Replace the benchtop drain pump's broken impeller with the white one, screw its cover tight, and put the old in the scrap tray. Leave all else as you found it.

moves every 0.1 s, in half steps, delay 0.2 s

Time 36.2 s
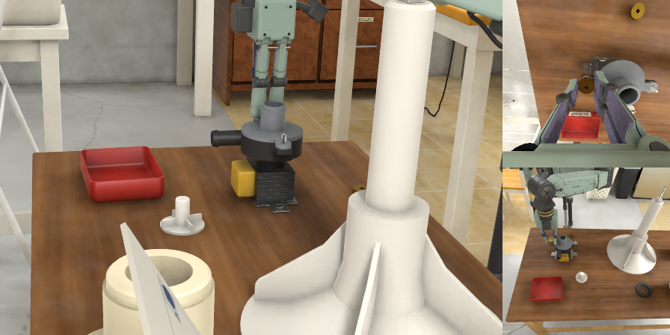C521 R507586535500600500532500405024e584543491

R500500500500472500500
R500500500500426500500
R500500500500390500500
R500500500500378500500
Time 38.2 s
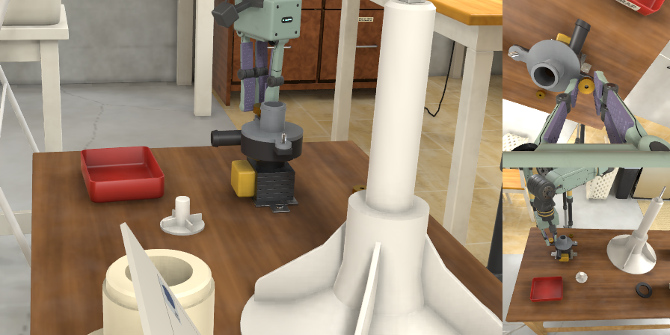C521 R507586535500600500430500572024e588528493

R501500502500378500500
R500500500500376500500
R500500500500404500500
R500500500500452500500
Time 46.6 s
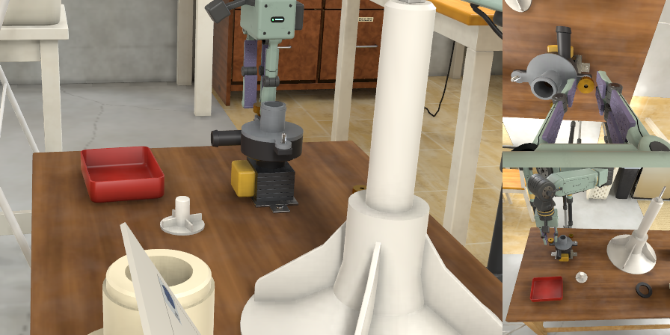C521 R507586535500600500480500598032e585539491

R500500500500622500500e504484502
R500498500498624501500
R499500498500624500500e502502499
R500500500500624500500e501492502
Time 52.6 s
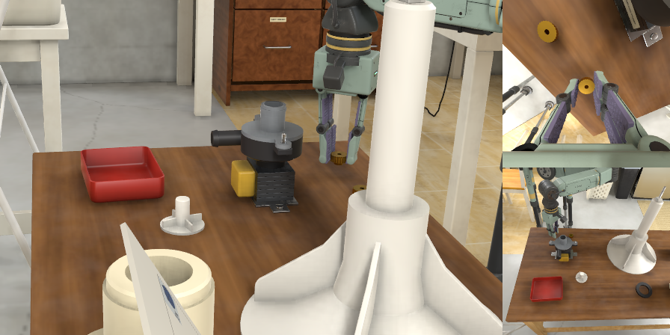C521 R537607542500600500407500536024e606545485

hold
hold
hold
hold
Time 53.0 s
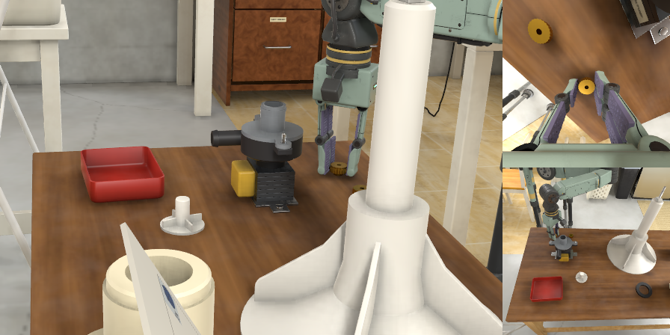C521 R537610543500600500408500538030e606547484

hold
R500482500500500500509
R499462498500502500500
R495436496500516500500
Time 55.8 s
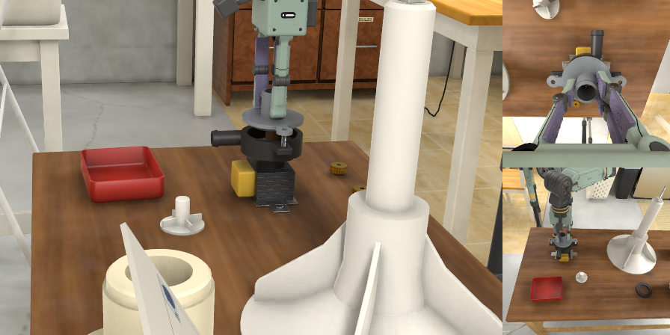C521 R511580521500600500476500597031e594534489

R574484425
R583508416e598504489
R578538420e600504495
R574560425e593520495
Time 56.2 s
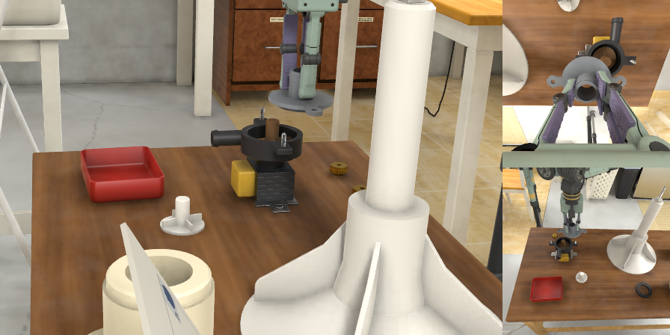C521 R522572510499600500476500597031e607532488

R559586441
R545602456
R529604472
R516594484
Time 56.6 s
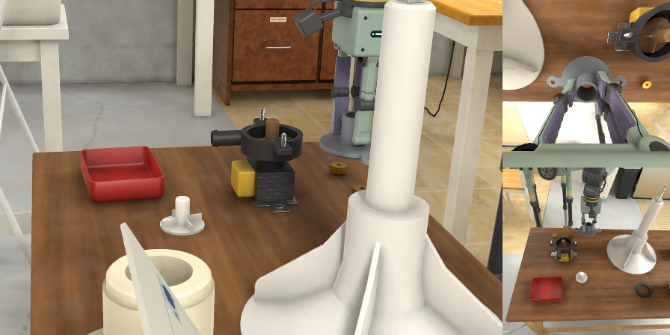C521 R537584495500600500476500597031e626536486

R505572494
R502548499
R500524500
R500510500500500500516
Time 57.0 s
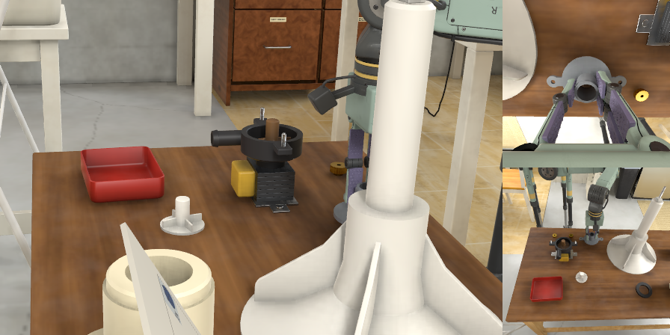C521 R541604491500600500476500597031e631546485

hold
hold
hold
hold
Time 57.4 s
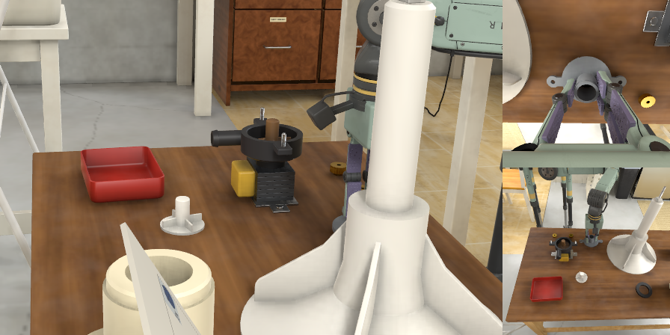C521 R541607491500600500476500597035e631548485

hold
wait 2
R500482500
R500464500501502502487
R500448500
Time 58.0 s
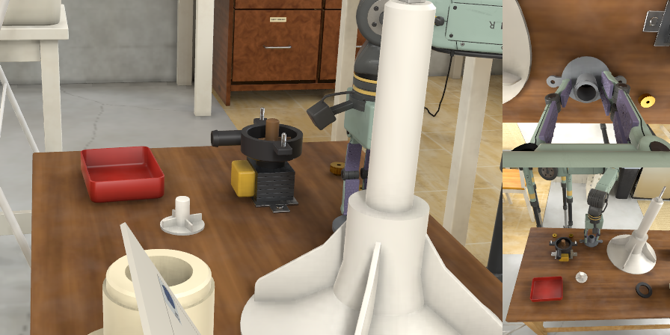C521 R541607491500600500476500597047e631548485

R498440504500500500500
R484424516
R467414533
R447414553
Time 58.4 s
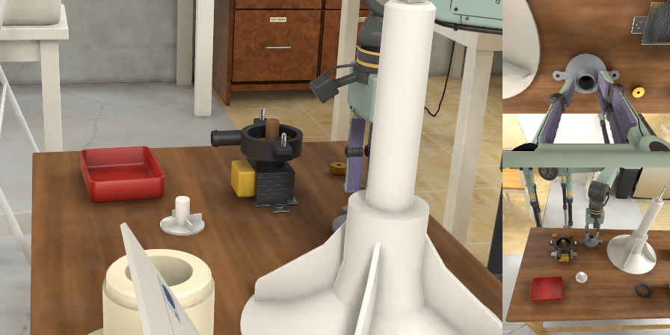C521 R541597491499600500476500597034e631543485

R433426568
R422440577
R419456582
R421480578
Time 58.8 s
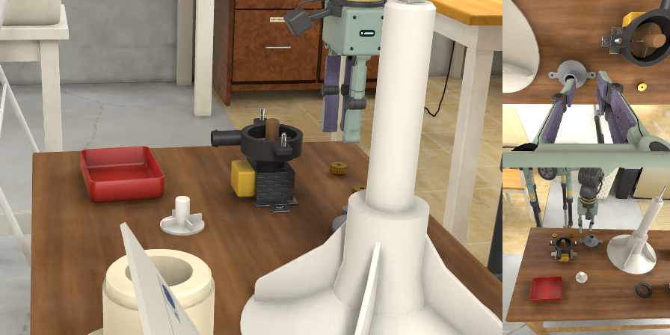C521 R531580501500600500476500597034e619533487

R427500574
R452520549
R474528526
R491522509
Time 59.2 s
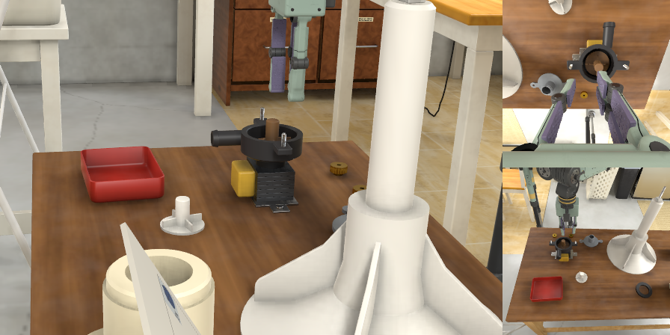C521 R514575518500600500476500597034e599527490

hold
hold
R499500498
R499502498
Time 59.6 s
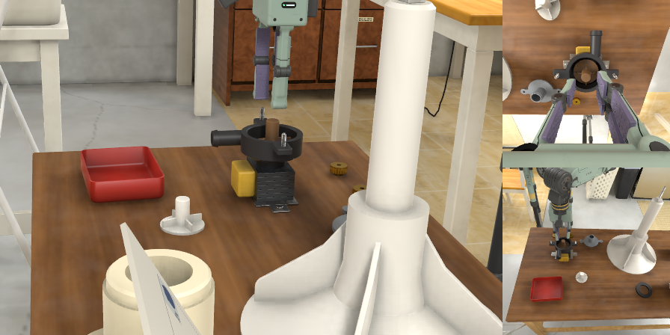C521 R511578521500600500476500597034e596528491

R500512500
R500524500
R499532498
R500534500
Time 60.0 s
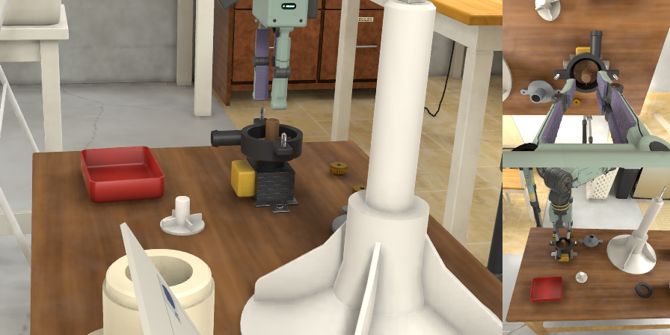C521 R511579521500600500476500597034e596529491

R500532500
R500524500500500500475
R500516500e498514497
R500508500
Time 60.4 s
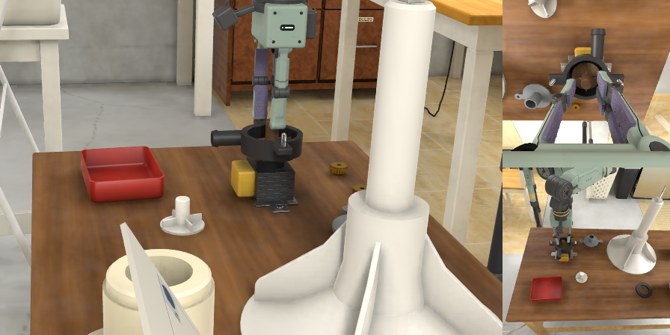C521 R511586521500600500476500597034e596532490

hold
hold
hold
hold
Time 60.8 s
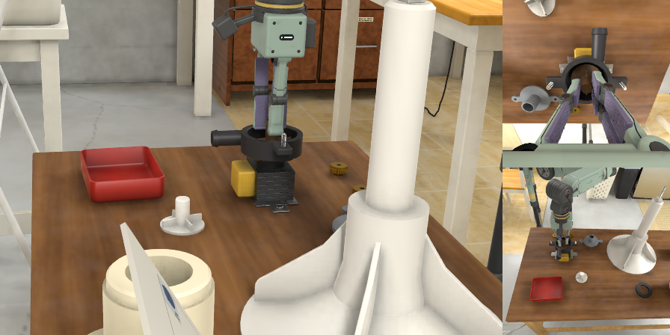C521 R511588521500600500476500597017e595534489

hold
R500482500
R498464501
R491448501
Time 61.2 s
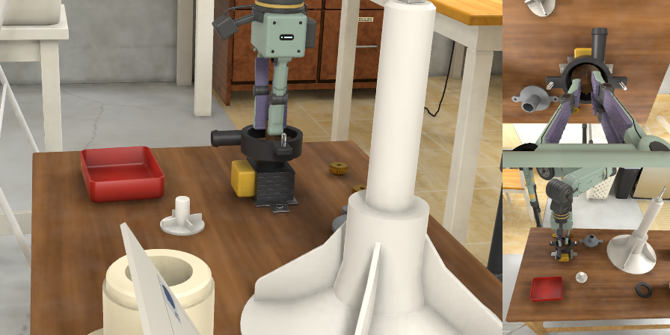C521 R511588521500600500476500597016e595534489

R480448502
R443460503
R409478506
R383500508
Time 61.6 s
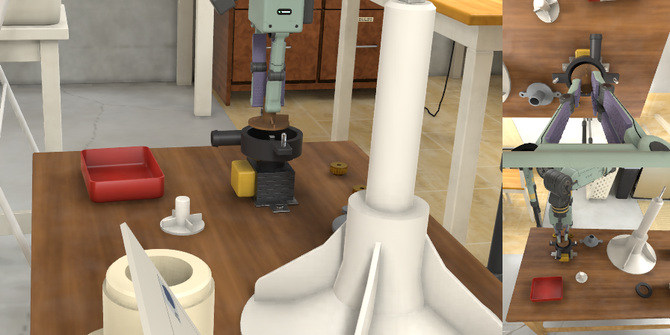C521 R509579521500600500476500597016e593529491

R377516507
R373530507
R374542506
R387554507
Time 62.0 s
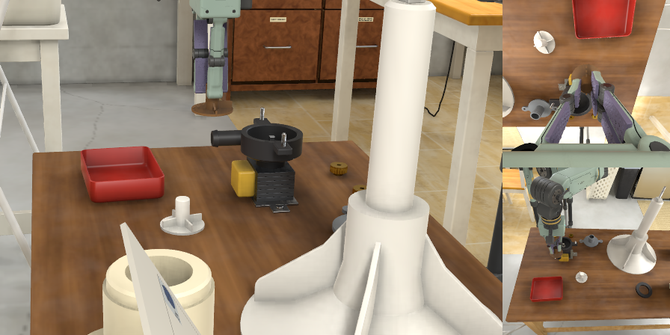C521 R487577522501600501476499597016e573530500

R404560507
R434558503
R466546500
R487526499
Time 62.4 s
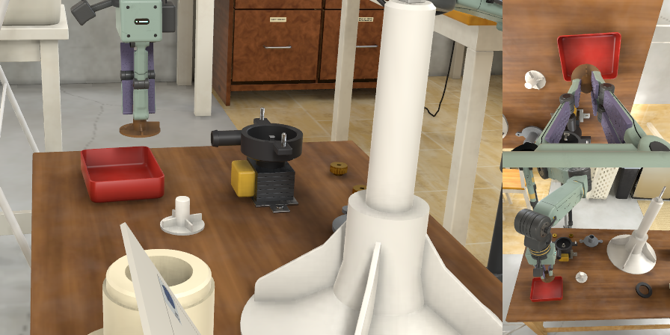C521 R463588524501600501476499597016e552537514

R497510500
hold
hold
R499514498
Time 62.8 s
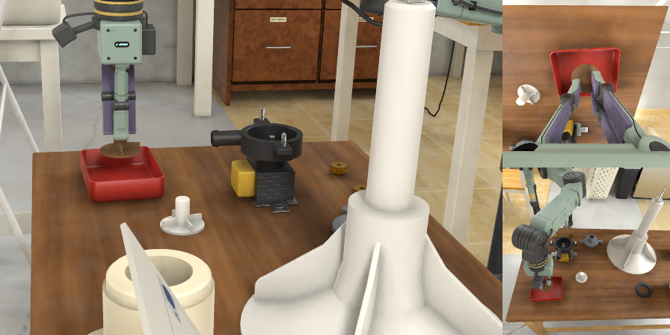C521 R459594524500600500476500597016e549541517

R497528500
R498538501
R500540500
R500536500
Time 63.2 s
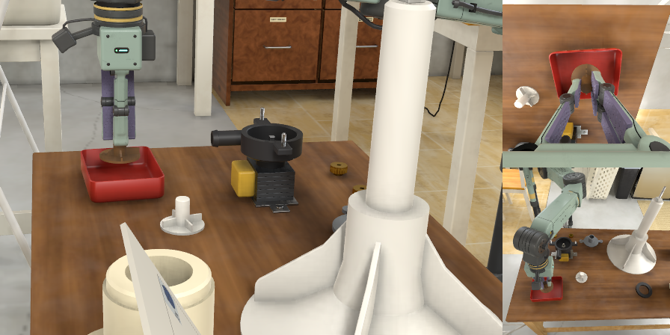C521 R459597524500600500476500597016e549542517

R500528500
R500518500
R502508499500500500518
R500502500
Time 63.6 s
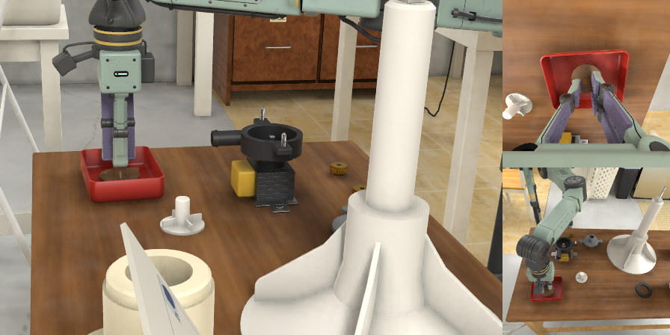C521 R458604524500600500476500597016e549546516

hold
hold
hold
hold
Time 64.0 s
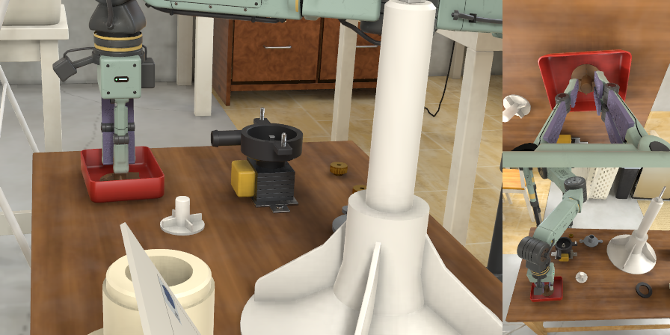C521 R458605524500600500476500597029e549546516

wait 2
R500482500
R500466497
R509452489
R521450475
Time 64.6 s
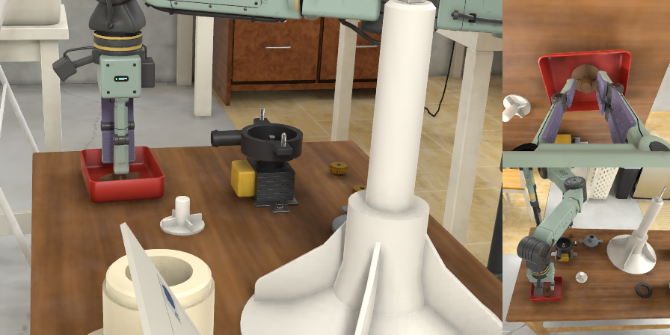C521 R458604524500600500476500597034e549546516

R539450448
R556460423
R568476410
R571488407
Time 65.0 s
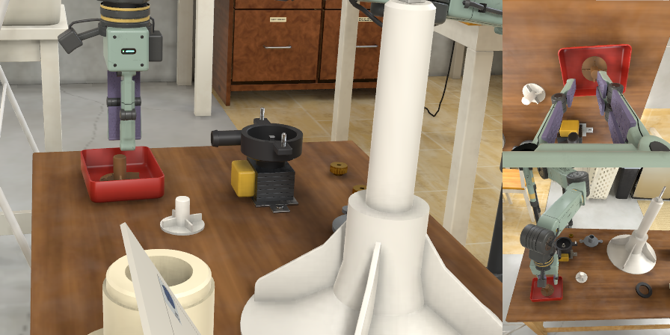C521 R463594519500600500477500597034e553540512

R567504411
R561518420
R541528447
R522530472
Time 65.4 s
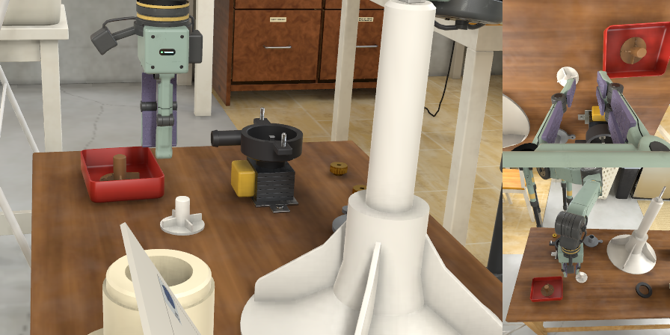C521 R477591499499600500476500597034e567538501

R507520490
hold
hold
R500512500
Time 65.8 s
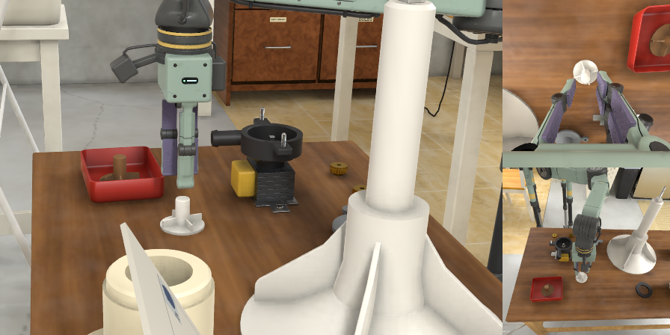C521 R483596492500600500476500597034e573541496

R502524499
R502534499
R500534500
R500532500
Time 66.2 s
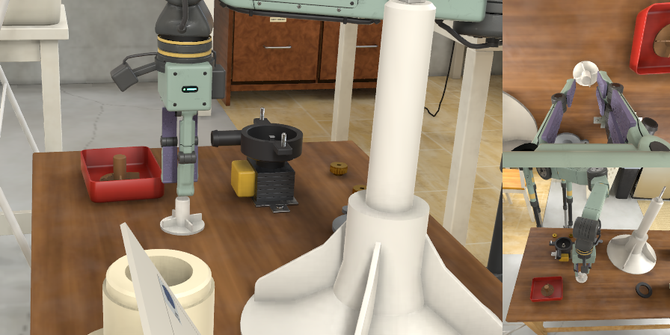C521 R483599492500600500476500597034e573542496

R500524500500500500475
R500516500
hold
R500502500
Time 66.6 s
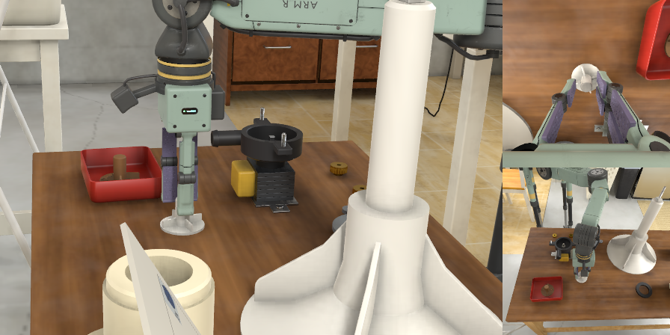C521 R483605492500600500476500597031e573545496

hold
hold
R501482502
R503462505500502500500
